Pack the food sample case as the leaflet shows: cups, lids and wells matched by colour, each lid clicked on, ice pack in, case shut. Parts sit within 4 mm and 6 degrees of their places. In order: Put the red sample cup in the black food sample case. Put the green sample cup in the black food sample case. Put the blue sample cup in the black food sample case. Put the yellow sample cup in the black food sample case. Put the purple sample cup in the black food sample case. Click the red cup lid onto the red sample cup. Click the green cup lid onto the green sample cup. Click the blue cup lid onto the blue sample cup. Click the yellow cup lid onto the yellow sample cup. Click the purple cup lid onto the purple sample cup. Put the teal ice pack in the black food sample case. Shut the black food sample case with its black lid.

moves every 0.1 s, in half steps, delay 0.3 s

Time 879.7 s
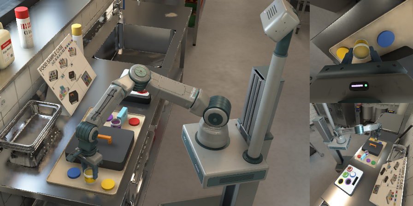C536 R444794525500600500421500561049e490716598

R502418510
R510388526
R519390559
R528420598
R535458627500502500500
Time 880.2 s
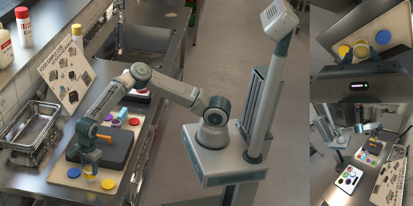C536 R444783527500600500421500561049e494709600

R538484640
R539496641501502498500e566484614
R539500641501502498500e573492609
R538502643
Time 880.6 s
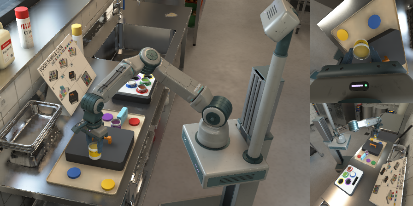C536 R449770543500600500421500561049e502701613

R538502643500502500500
R539500641
R539500641501502498500e592502581
R539498641501502498500e592508573
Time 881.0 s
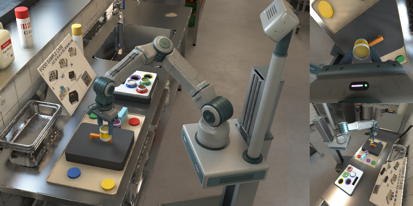C536 R458769571500600500422500562049e517698635

R538500643e593512566
R538500643501502498500e594512559
R539500641e592514552
R538498640502502501500e591514544
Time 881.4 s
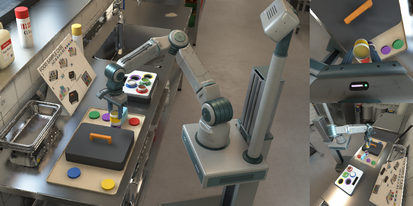C536 R466769599500600500423500563049e536698651

R539498641502502501500e586516537
R539500641e578520531
R539500641501502498500e571520524
R539500641501502498500e563522521
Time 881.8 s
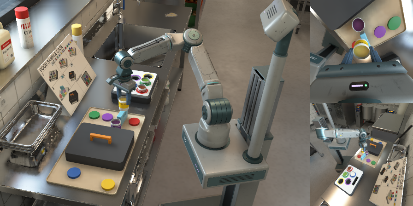C536 R475769631499600500423500564049e560702663

R539498641e556522517
R539498641500502500500e547522515
R538498640e538524513
R538498640503504500500e528522510
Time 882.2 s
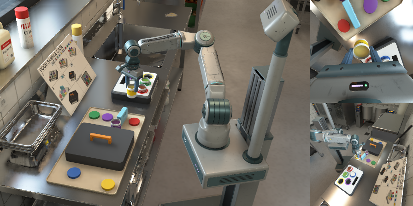C536 R484769659500600500424500565049e573706668

R538500640e518524510
R539500641
R539498641502502501500
R536512633500502500500e485518506
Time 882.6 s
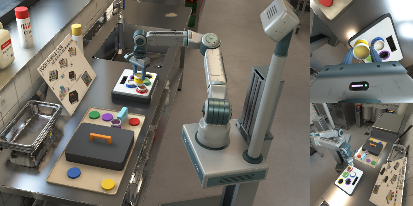C536 R491769684500600499425500566049e578710670

R531530619e475518505
R521546587
R509552549
R502542517
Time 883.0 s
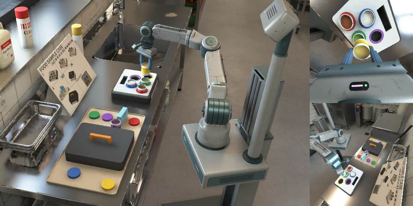C536 R501770715500600499426501567049e577716672

hold
R498504499
hold
hold
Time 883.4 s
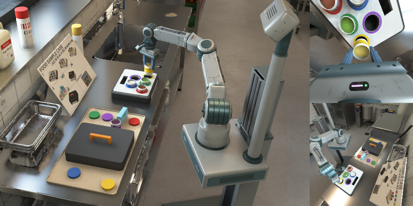C536 R504780724500600500426500567049e575720673

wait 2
R500512497e501494498
R498528496e500492497
R497542497e501502498
R498546499e500514503
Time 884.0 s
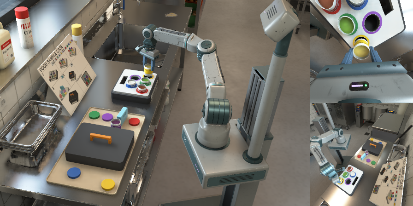C536 R503780724500600500426500567049e575720673

R500540500e500512503
R500530500e499506502
R498514499e498498499
hold
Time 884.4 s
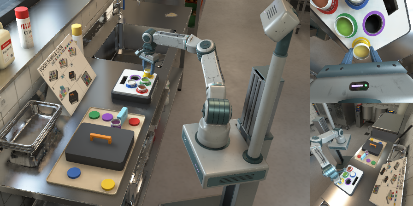C536 R503788723500600500426500567049e575721673

hold
R500500500500502500512
hold
hold
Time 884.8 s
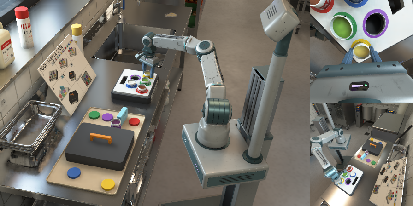C536 R503791723500600500426500567049e575721673

hold
R500496500
R500474500
R498452493
R489440463
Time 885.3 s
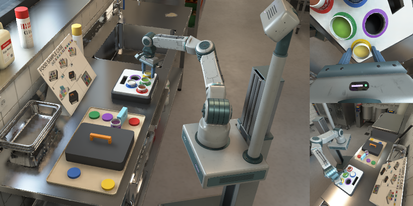C536 R503791723500600500427500568061e575721673

R477446427
R467466395
R460488379
R459504373
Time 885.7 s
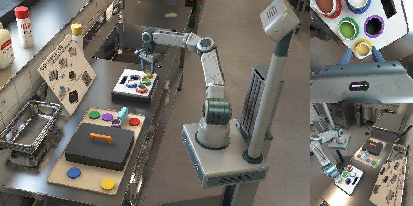C536 R501781717500600500427500568061e576714671

R458506369
R458506369
R458506369
R459508370
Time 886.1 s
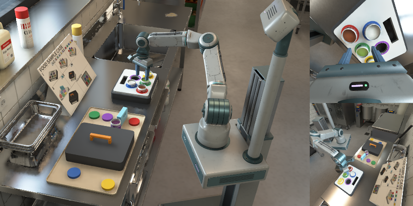C536 R492780692500600500427500568061e576707668

R458506369
R458506369e450486485
R458504372
R458506372
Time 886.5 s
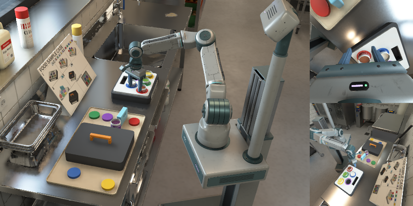C536 R483781666500600500427500568061e569701665

R459506370
R458506369
R458504372
R461506380
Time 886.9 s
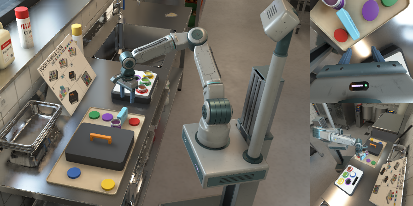C536 R474783640500600500427500568061e556698661

R466508394
R475512423
R484514453
R495510481e487512500
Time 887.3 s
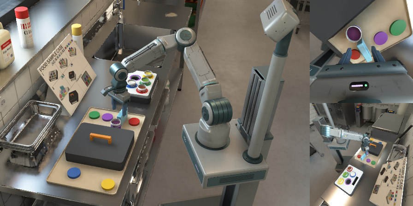C536 R466784617500600501427500568061e541697653

hold
hold
hold
hold
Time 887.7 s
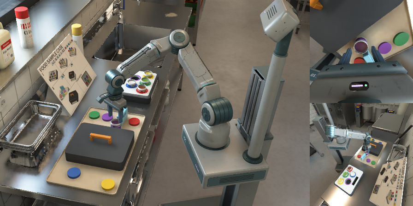C536 R464786610500600500427500568061e536698651

R500520500
R502538501
R502544501
R502536501
R501520498
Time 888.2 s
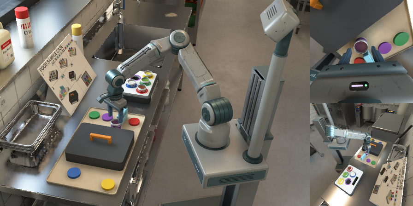C536 R464787611500600500427500568061e536699652

R500508500500498500500
hold
R500500500
hold
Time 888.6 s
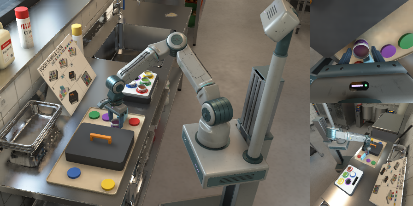C536 R464794611500600500427500568061e534702653

R500500500500500500482
hold
hold
hold
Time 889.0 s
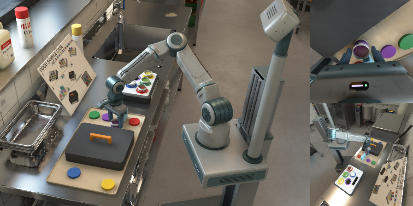C536 R464794611500600500426500567059e534702653

R500486500
R500460500
R500428500
R501402498
R502394510500502500500
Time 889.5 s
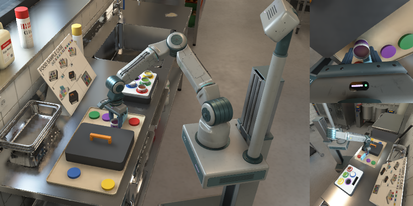C536 R464794611500600500426500567049e534702653

R506400528500504500500
R511426559500506500500
R514458590500510500500
R516486609500512500500
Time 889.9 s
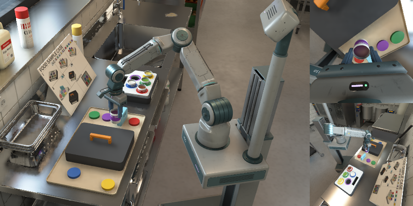C536 R464776611500600500426500568049e540694650

R518500616500514500500e547516534
R520504615500514500500
R520506615500514500500
R518506616501514498500
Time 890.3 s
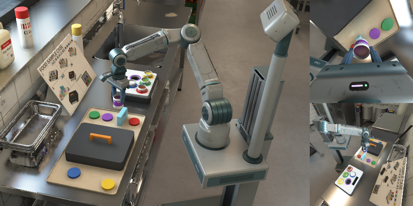C536 R468766630500600500431500573049e552692655

R518508616501514498500
R518508616502512501500
R520508615502512501500
R520506615500514500500
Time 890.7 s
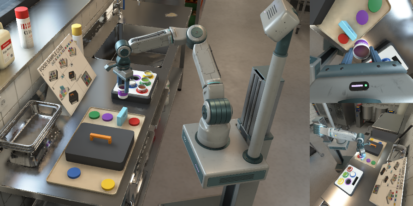C536 R472767650500600500438500578049e558695659

R518506613500514500500
R517506615502514501500
R520506615503514500500
R520506615501514498500
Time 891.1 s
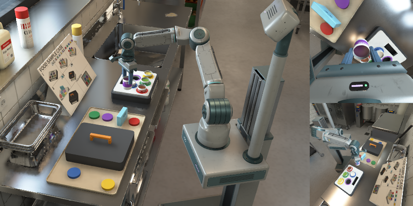C536 R476769673500600500445500584049e563699663

R518508613500512500500
R518514611502512501500
R516526604502512501500
R512536580502510501500
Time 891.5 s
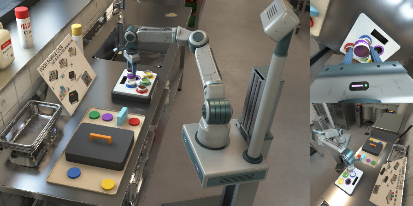C536 R481770699501600500455501589049e562707667

R506542546500506500500
R503532518
R499516504
hold
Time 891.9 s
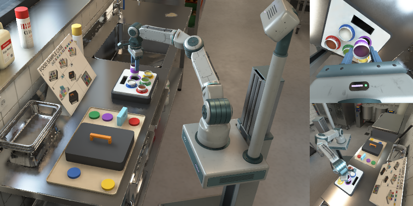C536 R484775716500600499461500592049e558714669

R498500499
hold
hold
hold
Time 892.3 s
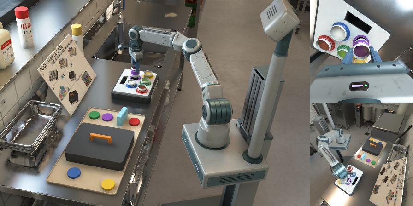C536 R484780719500600500462500592049e557717669

R503512497
R503528497
R503544497
R501548498
R500544500
R500532500
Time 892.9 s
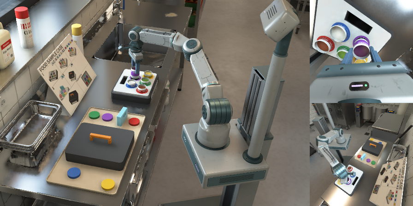C536 R484783718500600500462500592049e558719670

R498516499
hold
hold
R500500500
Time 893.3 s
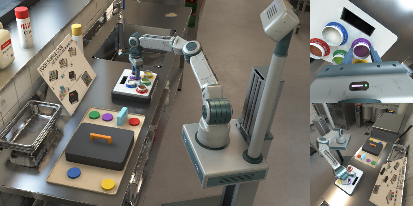C536 R484791718500600500462500592049e558722671

hold
R500500500500500500518
hold
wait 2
R500486500
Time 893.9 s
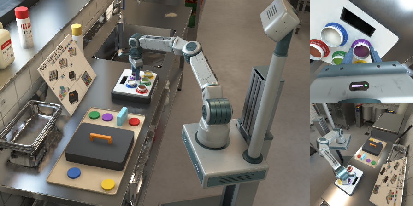C536 R484792718500600500462500592057e558722671

R500460500
R501436486
R501426462
R503444430500502500500
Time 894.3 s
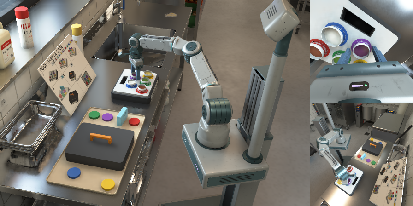C536 R484790718500600500462500592067e558722671

R505476403500504500500
R507504384
R505514377500504500500
R504516376
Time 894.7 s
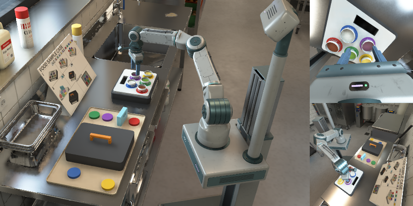C536 R485778706500600500463500593067e564710668

R504518376498504499500
R504518379e507476488
R504518379497504500500
R505516377
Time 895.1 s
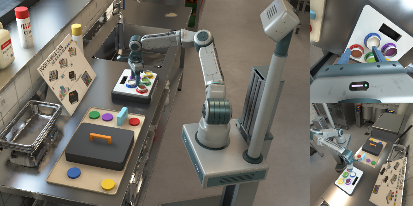C536 R485781682500600501465499594067e570702665

R505516377498504499500
R504516376
R502518378500502500500
R504524382499504502500
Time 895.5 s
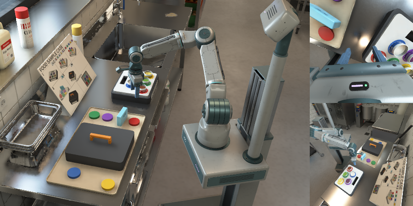C536 R486784661500600500467500594067e570698663

R505534390e459494487
R505544416
R501548452
R500538482
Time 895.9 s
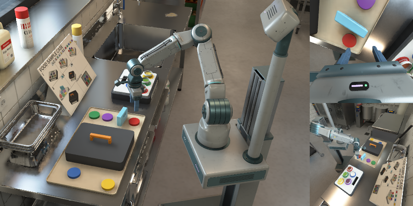C536 R486788636500600501469499595067e564692658

R499520494
hold
hold
hold
